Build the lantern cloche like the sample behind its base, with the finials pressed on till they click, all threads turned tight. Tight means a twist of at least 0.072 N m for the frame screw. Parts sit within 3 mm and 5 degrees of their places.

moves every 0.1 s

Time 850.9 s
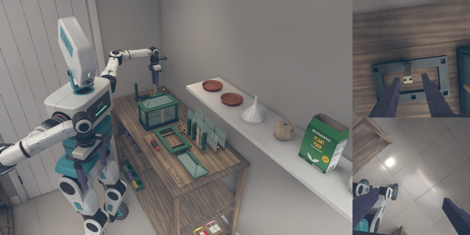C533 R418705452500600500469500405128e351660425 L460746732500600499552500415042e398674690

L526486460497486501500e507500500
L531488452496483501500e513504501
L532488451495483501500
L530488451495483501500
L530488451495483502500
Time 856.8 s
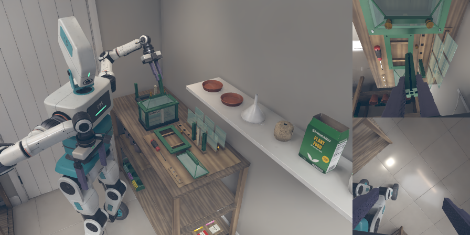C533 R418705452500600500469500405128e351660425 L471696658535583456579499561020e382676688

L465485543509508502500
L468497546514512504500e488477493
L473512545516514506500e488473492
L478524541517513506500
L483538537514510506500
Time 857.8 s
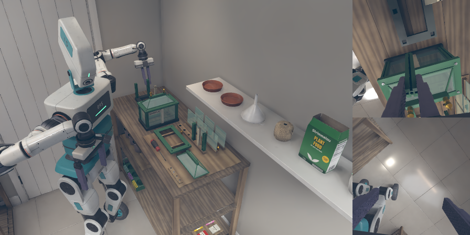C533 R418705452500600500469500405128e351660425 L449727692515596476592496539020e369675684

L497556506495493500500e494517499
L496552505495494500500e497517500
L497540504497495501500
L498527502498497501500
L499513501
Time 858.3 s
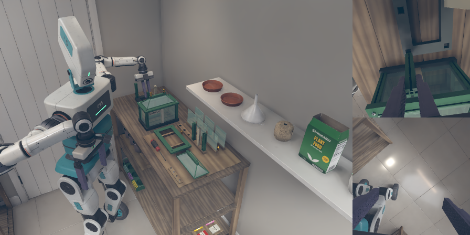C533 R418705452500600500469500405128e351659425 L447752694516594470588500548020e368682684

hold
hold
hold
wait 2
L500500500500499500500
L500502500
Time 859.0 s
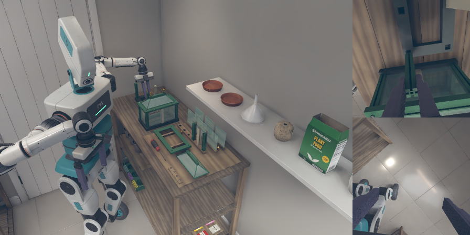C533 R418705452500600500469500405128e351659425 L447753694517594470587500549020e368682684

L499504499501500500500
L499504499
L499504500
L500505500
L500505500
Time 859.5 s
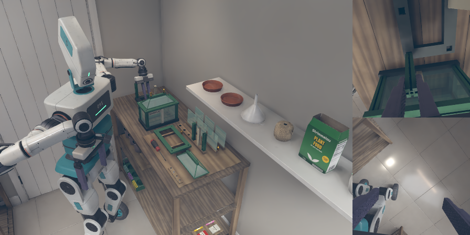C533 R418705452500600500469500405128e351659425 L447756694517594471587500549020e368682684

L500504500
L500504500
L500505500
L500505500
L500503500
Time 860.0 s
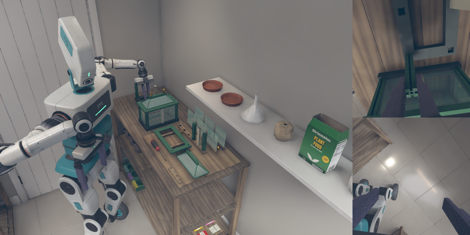C533 R418705452500600500469500405128e351659425 L447758694517594471587500549020e368683684

L500502500
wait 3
L500500500500500500516
L500499500
hold
hold
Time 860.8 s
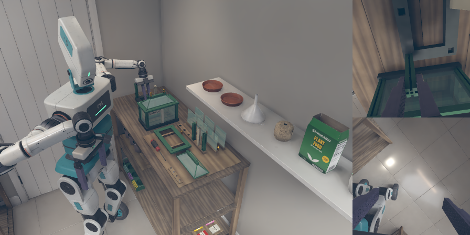C533 R418705452500600500469500405128e351659425 L447759694517594471587500549032e368683684

hold
hold
hold
hold
L499496502e497502499
L498490503e498501500
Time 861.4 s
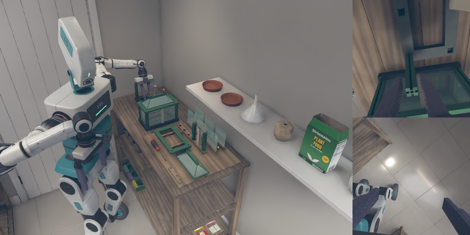C533 R418705452500600500469500405128e351660425 L447757695517594471587500549036e368683684

L497483505e498496498
L497478506500500500506e498495499
L501472501
L508467494499500500500
L518461482498500499500
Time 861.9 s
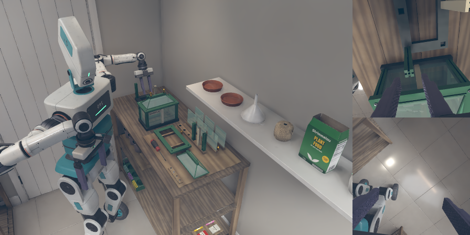C533 R418705452500600500469500405128e351659425 L448742694517594470587500549042e368680684

L527456472498500499500e514490505
L531456467498500499500e520494507
L534459464497500499500e524496508
L537464462496500498500
L539470459496501498500
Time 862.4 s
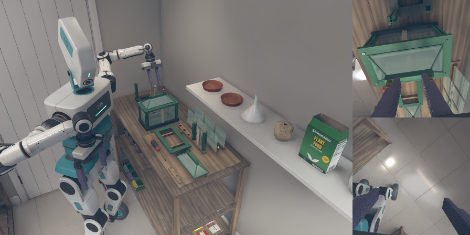C533 R418705452500600500469500405128e351660425 L467720675520592466587499549042e379675687

L542479457495501498500
L544490455495500498500e540504506
L544501455495500497500e539508504
L544510455496500497500
L542517455496500498500
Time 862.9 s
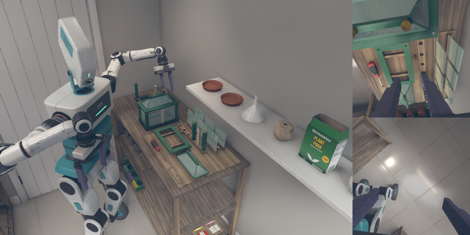C533 R418705452500600500469500405128e351660425 L491719651522588459588500548042e401677690

L541522456497500498500
L539526457498500498500
L538529458498500498500
L537531459498499498500
L537532460498499498500
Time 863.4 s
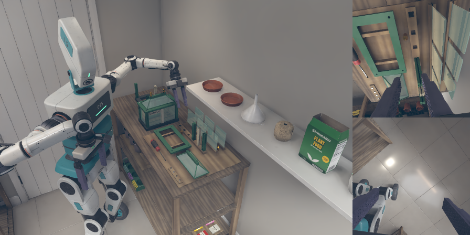C533 R418705452500600500469500405128e351660425 L512734627524586455588501548042e424681686

L536532461499500498500
L534530463499500498500
L526524472
L517516482
L509508492500500499500
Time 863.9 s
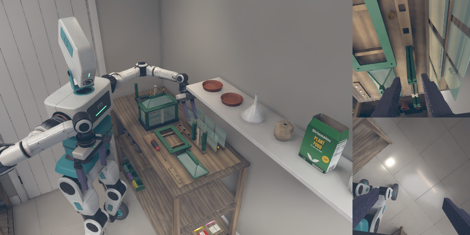C533 R418705452500600500469500405128e351660425 L526746611525585454588500548042e442689678

hold
hold
hold
hold
L500503499
L501507496e502498499
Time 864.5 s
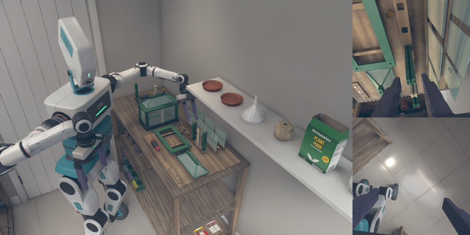C533 R418705452500600500469500405128e351660425 L526747611526585454588500548042e443689677

L503513493
L505516491500499500500
L505519491500499500500
L505517491
L503512494
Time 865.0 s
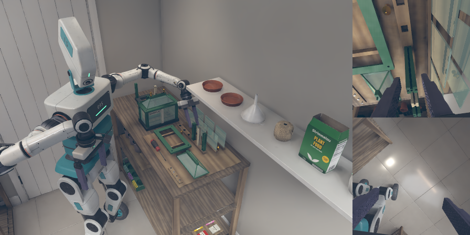C533 R418705452500600500469500405128e351660425 L529755607526585454587500549042e446691675

L502508496500500500460
L501504498500500500460
L501502499500500500460
hold
L500500499500500500466
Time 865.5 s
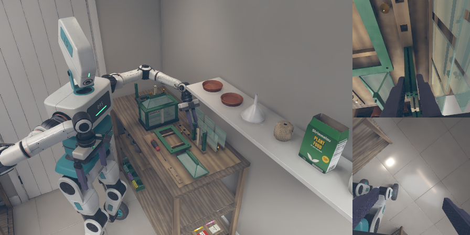C533 R418705452500600500469500405128e351660425 L529758606526585454587500549020e447692674

hold
hold
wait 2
L500495500
L500490500
L500483501
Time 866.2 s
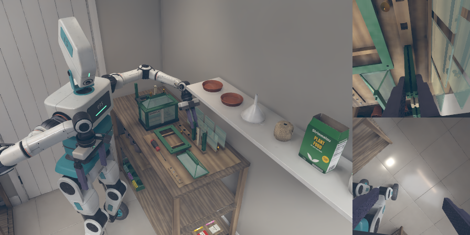C533 R418705452500600500469500405128e351660425 L529755605526585454587500549020e447692674

L499477506501500500500
L496471523504500502500
L492467541508500504500
L490466549510500505500
L489466551510500506500
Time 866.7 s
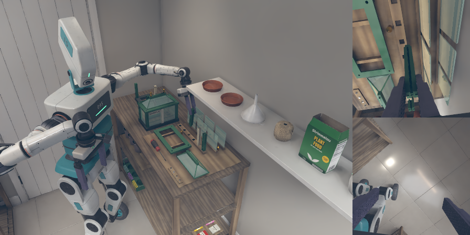C533 R418705452500600500469500405128e351660425 L525738623521591464587499549020e444687677

L489466551510500506500
L490467551510500506500
L489468552511500506500
L488470553511500505500
L485476555510500505500
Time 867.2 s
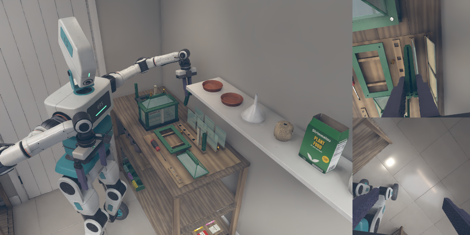C533 R418705452500600500469500405128e351660425 L519721651511598482587499549020e443682677

L483482557508500505500
L481491558507500504500
L479500558506499503500
L477510556505499502500
L476517553
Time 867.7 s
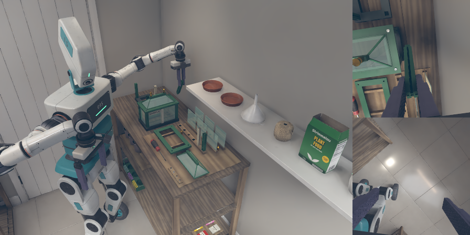C533 R418705452500600500469500405128e351660425 L507720682505600492587500549020e436681682

L474523549500500500500
L473528545498500499500
L471531539495500497500
L468532533492500496500e460500512
L465533526488500494500e460504510
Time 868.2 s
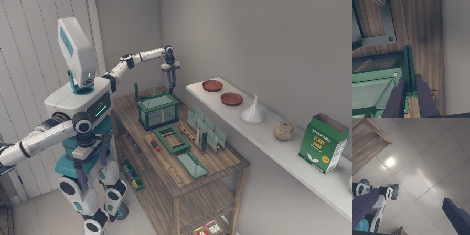C533 R418705452500600500469500405128e351660425 L491737704510598482587500549020e417681689

L465533518485500492500
L465531511484500491500
L467528505483500491500
L475520501486500492500
L484513499491500495500
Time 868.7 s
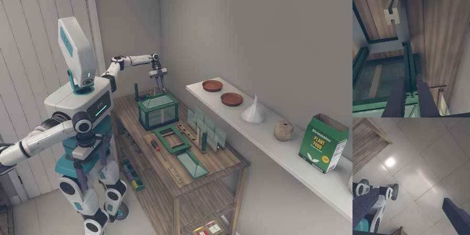C533 R418705452500600500469500405128e351660425 L474751708526586456587500549020e400685690

L493506499496500498500
L498501500
hold
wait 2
L500500500
L500501500
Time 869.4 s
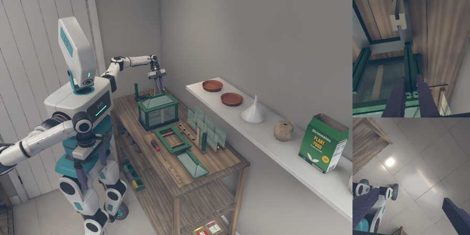C533 R418705452500600500469500405128e351660425 L473752708526585454587500549020e399686690

L500503500
L500504500
L500504500500501500500
L500505500
L500505500
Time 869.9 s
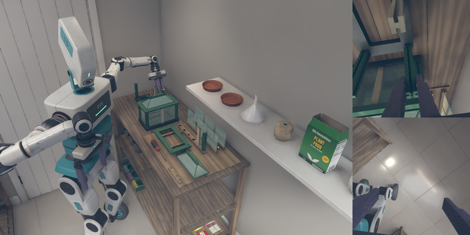C533 R418705452500600500469500405128e351660425 L473755708526585454587500549020e399686690

L500504500
L500504500
L500505500
L500505500
L500504500
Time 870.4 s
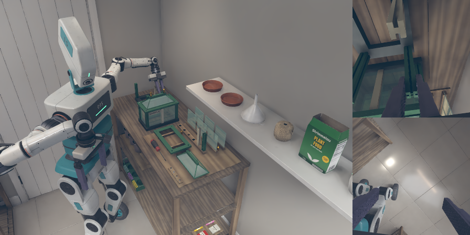C533 R418705452500600500469500405128e351660425 L473757708526585453587500549020e400686690

L500503500
L500502500
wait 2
L499500500500500500516
L499499501
hold
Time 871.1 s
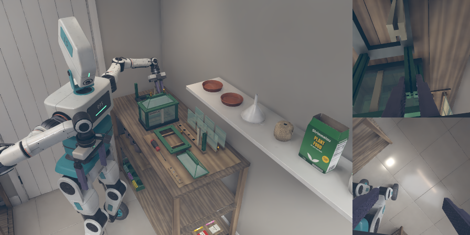C533 R418705452500600500469500405128e351660425 L473758708526585453587500549020e400687690

hold
hold
hold
hold
hold
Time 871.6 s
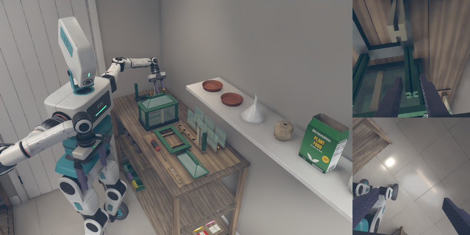C533 R418705452500600500469500405128e351660425 L473758708526585454587500549036e400687690

hold
hold
hold
L499496502
L498491504
L496486508
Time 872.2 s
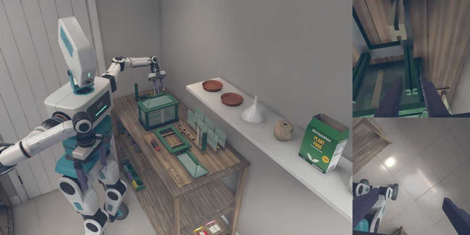C533 R418705452500600500469500405128e351660425 L472755709526585454587500549036e400686690

L494481510500500500506e500500500
L495477508500502500500
L499476503500505500500
L511476486500513500500
L522477469501520499500
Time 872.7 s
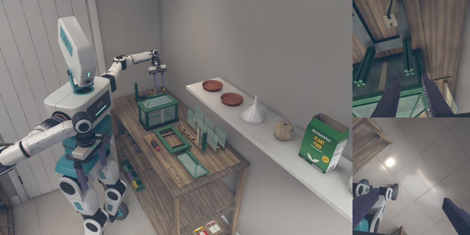C533 R418705452500600500469500405128e351659425 L474743708520585451593499536042e404684690

L527478461501523499500
L527478461501524499500
L526479461501524499500
L525480462501524499500
L521482463501525497500
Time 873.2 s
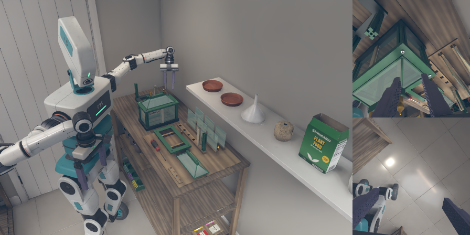C533 R418705452500600500469500405128e351659425 L488731687498586449600496491042e421682687

L517484464501526495500
L511488466502526494500
L506491468502526493500
L500494471502526491500
L497497473503526490500
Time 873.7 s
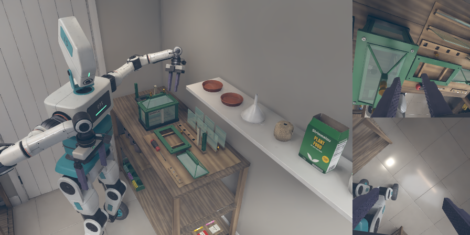C533 R418705452500600500469500405128e351659425 L492726669486590458581486444042e429681685

L493500475503526490500
L491501476502526489500
L488503478502526489500
L485505480503525489500e484503506
L484506480502525488500e482504507
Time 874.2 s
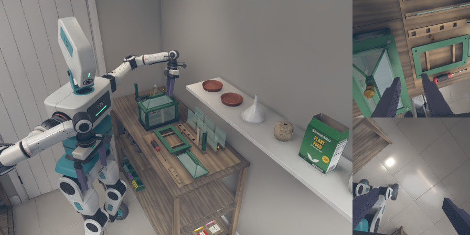C533 R418705452500600500469500405128e351660425 L486728657488595471540478411042e423682687

L483507481502526488500e482503506
L484507481503526489500e484501505
L485507480503526491500e488501504
L487508480503526492500e494501502
L490508482503525493500e498501501
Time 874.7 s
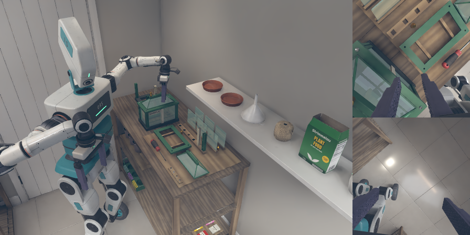C533 R418705452500600500469500405128e351660425 L478732646495598481488481403042e415683689

L495504489502515496500
L498501496501505499500
hold
hold
L499503492502511498500
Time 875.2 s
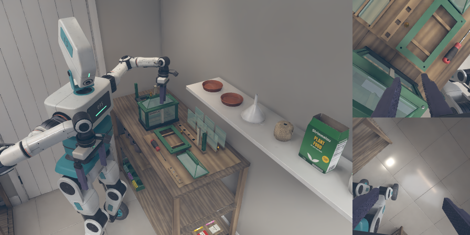C533 R418705452500600500469500405128e351660425 L477733644495599484477483404042e415683689

L499506483505523496500
L501507480507527497500
L503507480508527498500
L506507480509527498500
L510507481509526499500
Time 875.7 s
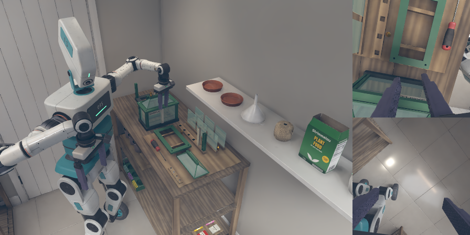C533 R418705452500600500469500405128e351660425 L479736633496600501432498427042e428682685

L513506481509525500500
L516506482509525500500e536498479
L519505482510525500500e535496477
L521505483510524500500e534498475
L523505483510523500500e532500474
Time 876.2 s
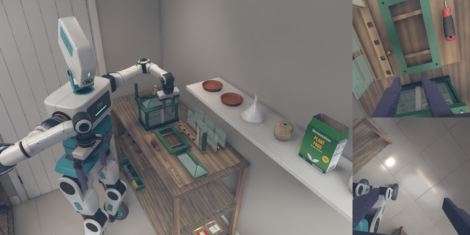C533 R418705452500600500469500405128e351660425 L489740623500598521406507467042e448682674

L525504483510523500500e531499471
L526504483509524500500
L526505483509524500500
L526504482509524500500
L526504482508524500500
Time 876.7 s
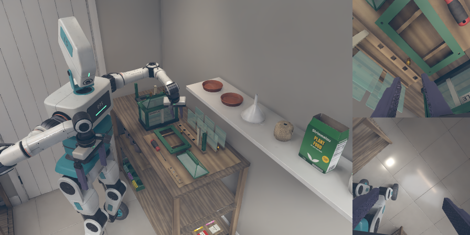C533 R418705452500600500469500405128e351660425 L503742613512593536401508514042e462682659

L527504482507524499500
L527504481507525499500
L527504480507525499500
L527504480506525499500
L527504480505526499500
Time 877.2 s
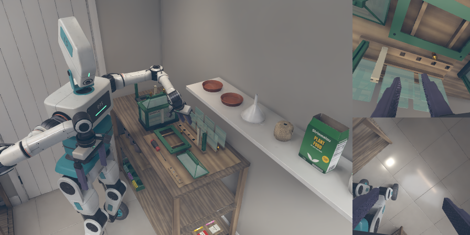C533 R418705452500600500469500405128e351660425 L518744603531588537419504558042e469682648

L527504479504526499500
L526504479504525499500
L524504480503524499500
L519503485502519499500
L512502490501512499500
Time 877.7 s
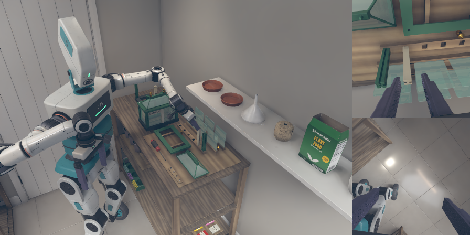C533 R418705452500600500469500405128e351660425 L531746593545585527449500586042e471682644

L506501495501506499500
L502500498
hold
hold
L501503501499500500500
L503507502
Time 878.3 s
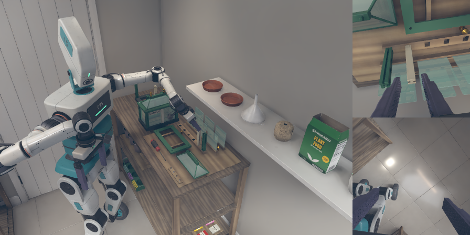C533 R418705452500600500469500405128e351660425 L532747593547585525452500588042e471682644

L506513503
L507517504
L508518504
L509516504
L506512504
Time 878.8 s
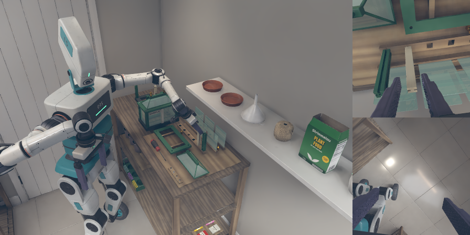C533 R418705452500600500469500405128e351660425 L536755595547585525452500588042e471686644

L504507502500501500460e499499502
L503504501500501500460
L502502500500500500460
hold
hold
